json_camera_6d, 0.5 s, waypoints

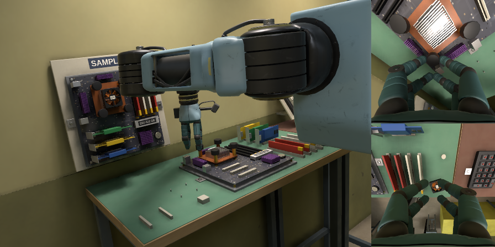R 428 -54 1040, 11 97 22, 81 -22 54, 16, tips 19 -16 131, 19 16 131, -19 16 131, -19 -17 131. L 25 68 950, 11 97 22, -11 23 -97, 22, tips 19 18 131, 19 -20 131, -19 -7 127, -19 7 127. Base. Camera 350, -11 -97 -22
{"right": {"position": [0.428, -0.054, 1.040], "rotation": [-0.569, -0.119, 0.814, 0.815, -0.216, 0.538], "gripper": 0.016, "thumb": [0.019, -0.016, 0.131], "index": [0.019, 0.016, 0.131], "middle": [-0.019, 0.016, 0.131], "ring": [-0.019, -0.017, 0.131]}, "left": {"position": [0.025, 0.068, 0.950], "rotation": [0.988, -0.084, -0.132, -0.110, 0.230, -0.967], "gripper": 0.022, "thumb": [0.019, 0.018, 0.131], "index": [0.019, -0.020, 0.131], "middle": [-0.019, -0.007, 0.127], "ring": [-0.019, 0.007, 0.127]}, "base": [0.000, 0.000, 0.000]}

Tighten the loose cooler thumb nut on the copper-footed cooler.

{"right": {"position": [0.428, -0.054, 1.040], "rotation": [-0.569, -0.119, 0.814, 0.815, -0.216, 0.538], "gripper": 0.016, "thumb": [0.018, -0.016, 0.131], "index": [0.019, 0.017, 0.131], "middle": [-0.019, 0.016, 0.131], "ring": [-0.019, -0.016, 0.131]}, "left": {"position": [0.036, 0.071, 0.931], "rotation": [0.402, -0.244, 0.883, 0.909, -0.011, -0.417], "gripper": 0.030, "thumb": [0.019, 0.023, 0.131], "index": [0.019, -0.025, 0.130], "middle": [-0.019, -0.022, 0.131], "ring": [-0.019, 0.022, 0.131]}, "base": [0.000, 0.000, 0.000]}
